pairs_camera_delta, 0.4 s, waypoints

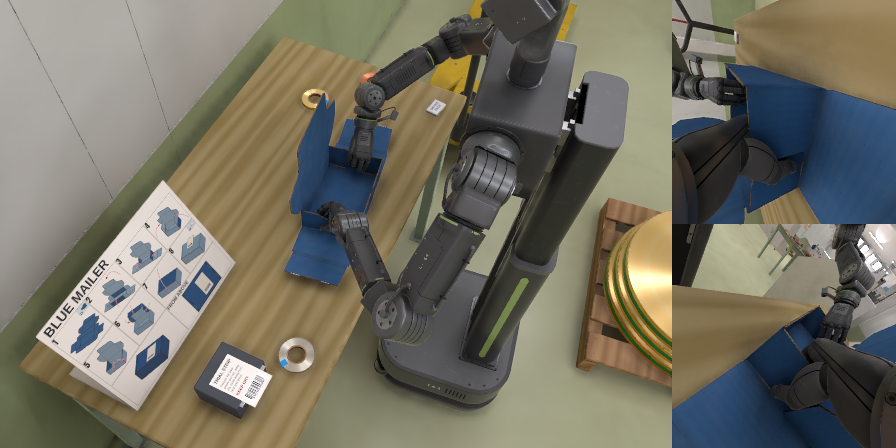R 74 -161 1673, -11 58 80, -9 80 -59, 0, tips 13 34 104, 17 44 106, 4 42 103, -10 34 100, -23 40 92. L -31 3 1556, -65 28 71, -40 67 -63, 0, tips 14 -34 104, 20 -45 106, 4 -42 105, -11 -39 101, -24 -40 91. Base. Camera 1328, 1 -55 -83

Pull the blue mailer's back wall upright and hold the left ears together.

R: position x=+1 y=+2 z=+3 rotation rx=+0.1 ry=-0.2 rz=+0.1 thumb thumb_x=+0 thumb_y=+19 thumb_z=-9 index index_x=+0 index_y=-16 index_z=-7 middle middle_x=+0 middle_y=-9 middle_z=-6 ring ring_x=+0 ring_y=+0 ring_z=+0 little little_x=+0 little_y=+0 little_z=+0 | L: position x=+1 y=+4 z=+4 rotation rx=-0.4 ry=+0.4 rz=-0.4 grip=+1 thumb thumb_x=+0 thumb_y=-25 thumb_z=-13 index index_x=-4 index_y=+14 index_z=-7 middle middle_x=+0 middle_y=+6 middle_z=-3 ring ring_x=+1 ring_y=+3 ring_z=-1 little little_x=+0 little_y=-1 little_z=+0 | base forward=+0 left=+0 turn_left=+0.0
